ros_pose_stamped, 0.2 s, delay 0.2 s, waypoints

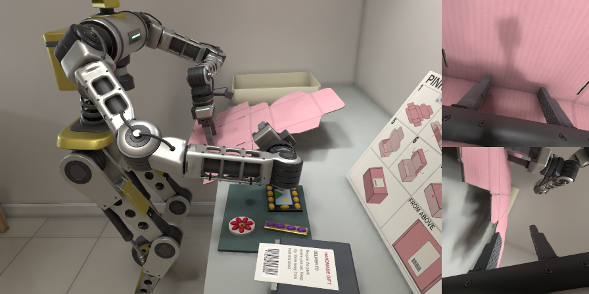R 487 -213 888, -8 100 -6, -61 0 79, 49. L 312 10 782, 14 0 -99, 0 -100 0, 80. Base. Camera 429 -977 1230, -8 89 -44, 100 6 -6
right_pose: {position: {x: 0.4865, y: -0.2127, z: 0.8884}, orientation: {x: -0.261, y: 0.681, z: 0.656, w: 0.196}}
right_gripper: {position: 0.0488}
left_pose: {position: {x: 0.3119, y: 0.0097, z: 0.7823}, orientation: {x: 0.998, y: -0.001, z: 0.068, w: 0.000}}
left_gripper: {position: 0.0801}
base: {forward: 0.0000, left: 0.0000, turn_left: 0.000}

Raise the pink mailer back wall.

right_pose: {position: {x: 0.4868, y: -0.2131, z: 0.8889}, orientation: {x: -0.262, y: 0.681, z: 0.655, w: 0.196}}
left_pose: {position: {x: 0.3153, y: 0.0100, z: 0.7732}, orientation: {x: 0.998, y: 0.000, z: 0.067, w: 0.000}}
base: {forward: 0.0000, left: 0.0000, turn_left: -0.001}
